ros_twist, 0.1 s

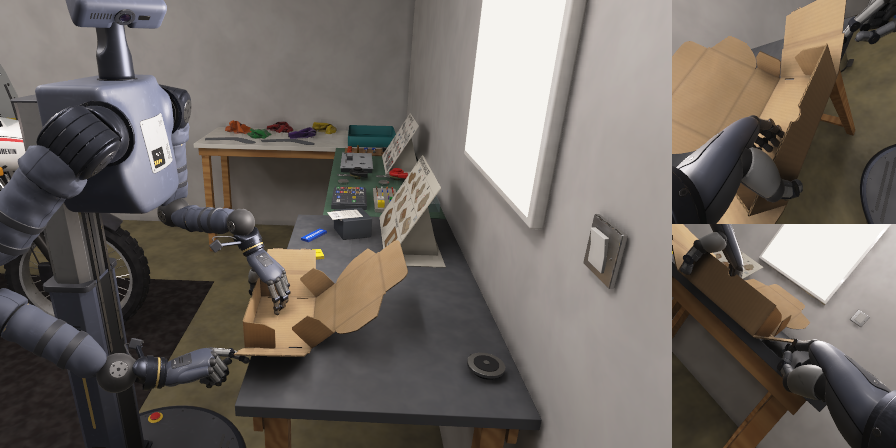R 296 -230 783, 58 22 -79, 73 29 62, 0, tips 33 78 94, 29 106 122, 5 40 64, -9 37 59, -22 38 54. L 338 41 819, -5 4 -100, -81 58 6, 67, tips 16 -8 124, 21 -95 125, 4 -86 124, -12 -82 122, -27 -84 109. Base. Camera 541 -1059 1487, -2 93 -37, 100 2 2

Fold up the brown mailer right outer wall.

right_twist: {linear: {x: 0.033, y: 0.025, z: 0.084}, angular: {x: -0.03, y: 0.06, z: 0.82}}
right_gripper: {position: 0.000}
right_thumb: {thumb_x: 0.000, thumb_y: 0.000, thumb_z: 0.000}
right_index: {index_x: 0.000, index_y: 0.000, index_z: 0.000}
right_middle: {middle_x: 0.000, middle_y: 0.000, middle_z: 0.000}
right_ring: {ring_x: 0.000, ring_y: 0.000, ring_z: 0.000}
right_little: {little_x: 0.000, little_y: 0.000, little_z: 0.000}
left_twist: {linear: {x: 0.000, y: 0.000, z: 0.000}, angular: {x: 0.00, y: 0.00, z: 0.00}}
left_gripper: {position: 0.064}
left_thumb: {thumb_x: 0.000, thumb_y: 0.000, thumb_z: 0.000}
left_index: {index_x: 0.000, index_y: 0.000, index_z: 0.000}
left_middle: {middle_x: 0.000, middle_y: 0.000, middle_z: 0.000}
left_ring: {ring_x: 0.000, ring_y: 0.000, ring_z: 0.000}
left_little: {little_x: 0.000, little_y: 0.000, little_z: 0.000}
cmd_vel: {linear: {x: 0.000, y: 0.000}, angular: {z: 0.00}}
